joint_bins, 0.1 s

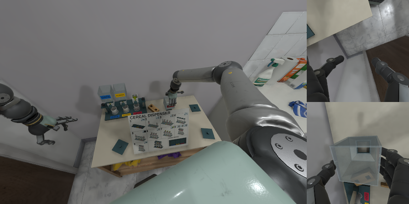R joints 88 46 -123 68 -47 3 -50, 641 -437 122, 22 -5 -97, -95 22 -22, 87, tips 0 -54 145, 23 51 147, 0 51 147, -23 51 147. L joints 107 48 -118 94 -74 10 92, 554 332 277, 0 0 -100, -74 68 0, 60, tips 0 40 145, 23 -103 129, 0 -38 147, -23 -102 129. Torso joints 834. Base. Head -25 48. Camera 128 -34 809, 60 -28 -75, -42 -91 0

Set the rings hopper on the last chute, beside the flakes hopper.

131 130 128 131 125 128 128 145 128 128 128 128 128 128 128 128 128 128 128 128 128 128 128 128 128 128 128 124 128 128 128 128 128 128 128 128 128 128 128 128 128 128 128 128 128 128
